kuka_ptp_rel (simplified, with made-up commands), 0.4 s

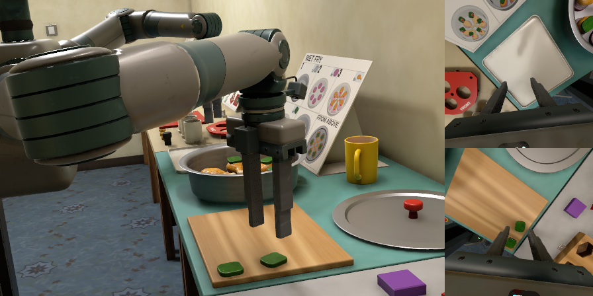R joints 114 76 -107 126 -82 91 24, 444 -415 77, 0 1 -100, 43 -90 0, 52. L joints 121 61 -114 119 -76 86 24, 499 346 113, 0 0 -100, -51 -86 0, 64. Torso joints 564. Base. Camera 243 -1159 391, 17 96 -24, 98 -20 -7

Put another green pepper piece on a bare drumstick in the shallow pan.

R: PTP_REL {A1 -0.79, A2 0.32, A3 -0.12, A4 -0.14, A5 -0.47, A6 -0.57, A7 -0.40}
L: PTP_REL {A1 0.04, A2 -0.01, A3 0.01, A4 0.06, A5 0.01, A6 0.02, A7 0.07}
